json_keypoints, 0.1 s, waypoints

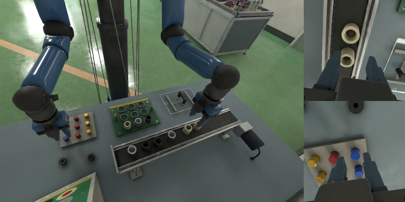R 435 -266 65, 0 0 -100, 13 -99 0, 32. L 519 271 152, 0 -1 -100, -99 -13 0, 46. Base. Camera 754 -46 614, -59 26 -76, 26 96 12
{"right": {"points": [435.6, -265.8, 184.8, 431.7, -240.3, 64.7, 438.6, -291.7, 64.8]}, "left": {"points": [518.5, 272.7, 271.6, 486.0, 267.1, 151.6, 551.8, 275.8, 151.7]}, "base": [0.0, 0.0, 0.000]}

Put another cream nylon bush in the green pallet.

{"right": {"points": [435.4, -266.1, 184.9, 431.6, -240.6, 64.9, 438.4, -292.0, 65.0]}, "left": {"points": [529.4, 288.4, 274.3, 496.5, 283.8, 154.3, 562.3, 292.5, 154.3]}, "base": [0.3, 0.2, 0.000]}
